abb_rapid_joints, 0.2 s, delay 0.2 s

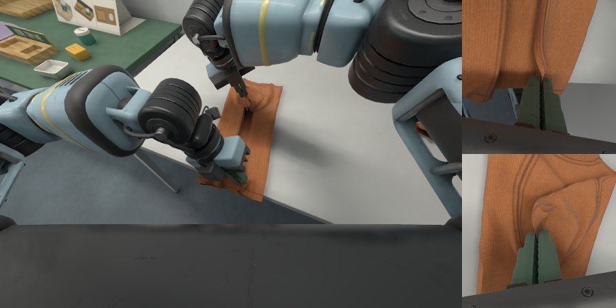R joints 136 -3 -107 61 -92 97 48, 620 -36 850, 17 -40 -90, 18 -88 43, 2. L joints 114 29 -82 127 -90 67 80, 346 -22 829, -15 -50 -85, -24 -82 52, 2. Torso joints 286. Base. Head 0 60. Camera 217 0 1169, 50 0 -87, 0 -100 0
T_ROB_R: MoveAbsJ [135.9,-3.2,-106.9,60.6,-91.7,96.7,48.3], vmax, fine, tool0;
T_ROB_R: g_MoveTo 2.2;
T_ROB_L: MoveAbsJ [114.1,29.2,-82.2,127.3,-90.5,66.5,80.2], vmax, fine, tool0;
T_ROB_L: g_MoveTo 2.1;
Set_torso [285.8];
Set_base [0.0,0.0,0.0];
Set_head [0.0,60.3];

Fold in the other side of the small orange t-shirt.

T_ROB_R: MoveAbsJ [135.7,-3.1,-106.5,60.9,-91.9,95.6,48.5], vmax, fine, tool0;
T_ROB_R: g_MoveTo 19.7;
T_ROB_L: MoveAbsJ [115.4,28.2,-82.6,127.3,-90.6,68.3,81.5], vmax, fine, tool0;
T_ROB_L: g_MoveTo 16.8;
